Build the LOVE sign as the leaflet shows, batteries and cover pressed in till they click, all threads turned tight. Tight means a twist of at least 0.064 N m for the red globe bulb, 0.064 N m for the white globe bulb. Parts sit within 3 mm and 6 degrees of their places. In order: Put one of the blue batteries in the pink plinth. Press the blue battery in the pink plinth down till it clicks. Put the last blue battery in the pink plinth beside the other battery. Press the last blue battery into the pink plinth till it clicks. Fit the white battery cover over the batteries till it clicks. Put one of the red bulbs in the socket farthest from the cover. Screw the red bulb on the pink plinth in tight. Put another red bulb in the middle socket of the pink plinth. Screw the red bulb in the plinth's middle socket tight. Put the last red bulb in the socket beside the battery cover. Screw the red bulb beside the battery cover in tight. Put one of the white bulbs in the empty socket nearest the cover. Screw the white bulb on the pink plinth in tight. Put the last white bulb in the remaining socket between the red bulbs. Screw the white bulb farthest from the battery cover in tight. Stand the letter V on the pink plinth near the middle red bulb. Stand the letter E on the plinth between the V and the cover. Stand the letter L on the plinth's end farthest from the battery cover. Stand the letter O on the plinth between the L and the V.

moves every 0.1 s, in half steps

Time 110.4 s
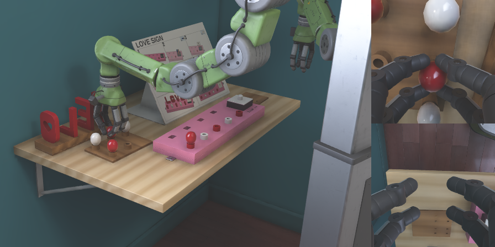C523 R610637709500600500451500413030t518477646i518523647m482523646r482477647e619597636 L450668626500600501416500554004t519509645i518489646m482490646r482511646e510608578

L510468501498488499500
L530464504498466499500
L552466508500442500500
L573474510500418500500
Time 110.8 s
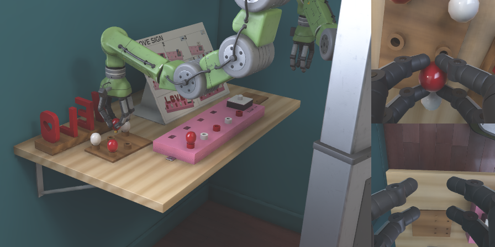C523 R610637709500600500451500413030t518477646i518523647m482523646r482477647e619597636 L455661627500600500406500533004t519509645i518489646m482490646r482511646e514608577

L582478514500404500500
L586482515498400499500
L588486516499398497500
L588488516501396498500
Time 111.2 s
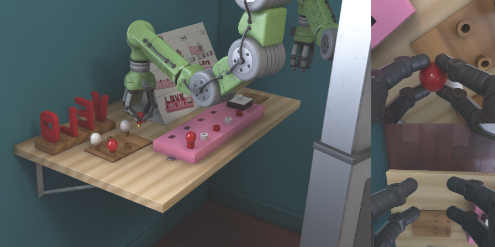C523 R610637709500600500451500413030t518477646i518523647m482523646r482477647e619597636 L474657630499600500408499461004t519509645i518489646m482490646r482511646e524613574

L586490513501396498500
L588492514501398498500
L588492514499398497500
L588490514499398497500
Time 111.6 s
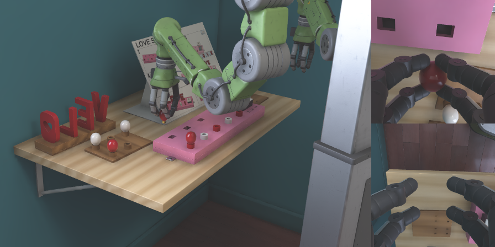C523 R610637709500600500451500413030t518477646i518523647m482523646r482477647e619597636 L493655633499600500462500408004t519509645i518489646m482490646r482511646e532616571

L586492515500398500500
L586492515500398500500
L586492513501398498500
L586494513501398498500
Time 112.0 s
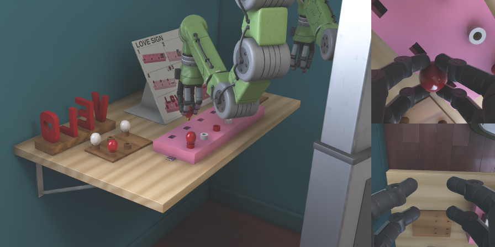C523 R610637709500600500451500413030t518477646i518523647m482523646r482477647e619597636 L511653636499600500536500407004t519509645i518489646m482490646r482511646e538619570

L585496512501400498500
L578498512501406498500
L566500510501420498500
L549506506500440500500
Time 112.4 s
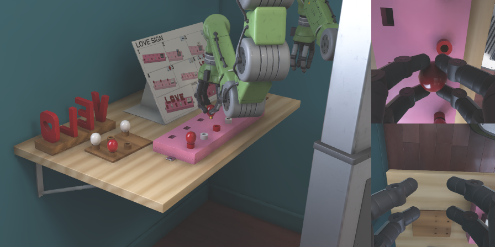C523 R610637709500600500451500413030t518477646i518523647m482523646r482477647e619597636 L528653639500600499587500451004t519509645i518489646m482490646r482511646e543618569

L528506503502462501500
L513502500503484499500
L503498499501496498500
L499500496
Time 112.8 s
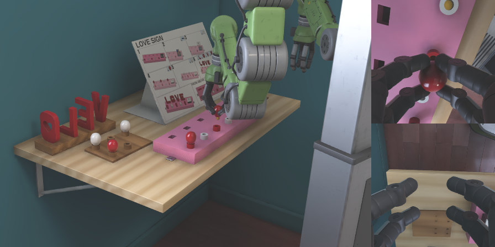C523 R610637709500600500451500413030t518477646i518523647m482523646r482477647e619597636 L532654640500600500594500467004t519509645i518489646m482490646r482511646e543619569

hold
L499506497
L499520496
L499528496
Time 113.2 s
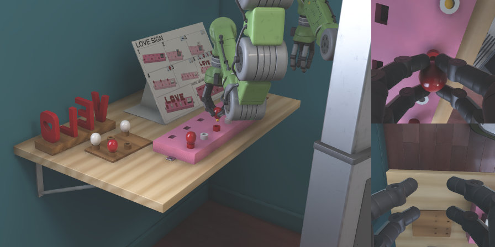C523 R610637709500600500451500413030t518477646i518523647m482523646r482477647e619597636 L532656640500600499594500467004t519509645i518489646m482490646r482511646e543620569

L499524497
L499520497
L499516496
L499510496502526501500
